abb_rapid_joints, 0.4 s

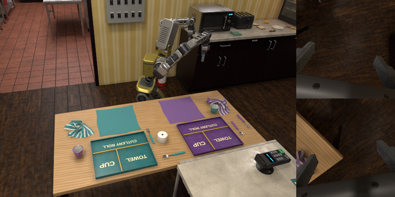R joints 143 3 -113 66 -35 98 -124, 403 7 287, 0 0 -100, 0 100 0, 110. L joints 21 137 1 102 139 -102 9, 269 394 280, 0 0 -100, 0 100 0, 110. Torso joints 290. Base. Camera 235 -1957 1178, -12 80 -58, 98 18 4
T_ROB_R: MoveAbsJ [143.4,3.1,-113.5,66.2,-34.7,98.2,-124.5], vmax, fine, tool0;
T_ROB_R: g_MoveTo 110.0;
T_ROB_L: MoveAbsJ [20.7,136.6,0.9,102.4,139.3,-102.0,9.4], vmax, fine, tool0;
T_ROB_L: g_MoveTo 110.0;
Set_torso [290.3];
Set_base [0.0,0.0,0.0];

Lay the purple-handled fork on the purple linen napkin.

T_ROB_R: MoveAbsJ [143.5,3.4,-113.4,66.5,-34.7,98.2,-124.5], vmax, fine, tool0;
T_ROB_L: MoveAbsJ [20.4,136.7,1.1,102.4,139.5,-101.9,9.5], vmax, fine, tool0;
Set_base [23.2,-2.1,-9.3];
